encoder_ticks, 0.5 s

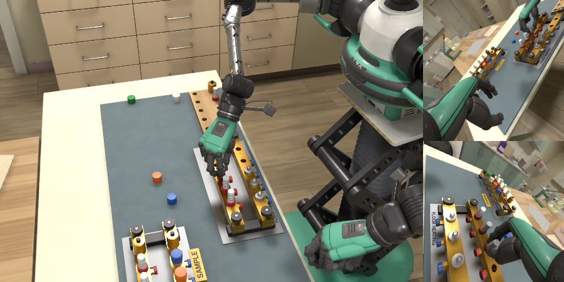R joints 97 32 -109 105 54 -41 54, 496 20 83, 2 6 -100, 79 61 5, 7, tips 15 34 125, 23 54 126, 6 56 125, -10 42 56, -22 41 51. L joints 100 102 -97 111 105 -54 -28, 415 418 171, 0 -1 -100, -85 53 0, 42, tips 15 -18 124, 24 -75 126, 6 -75 125, -9 -40 66, -21 -39 60. Torso joints 264. Base. Camera 821 857 945, -26 -72 -65, -94 34 0
3147,2417,805,3238,2665,1579,2663,7,15,34,125,23,54,126,6,56,125,-10,42,56,-22,41,51,3186,3208,948,3316,3242,1433,1732,42,15,-18,124,24,-75,126,6,-75,125,-9,-40,66,-21,-39,60,264,0,0,2048

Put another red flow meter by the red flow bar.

3132,2411,801,3227,2655,1585,2664,0,17,50,119,21,45,122,6,50,122,-11,43,56,-21,41,51,3186,3203,948,3311,3243,1432,1732,41,15,-18,124,23,-74,126,6,-75,125,-9,-40,66,-21,-39,60,263,0,0,2048
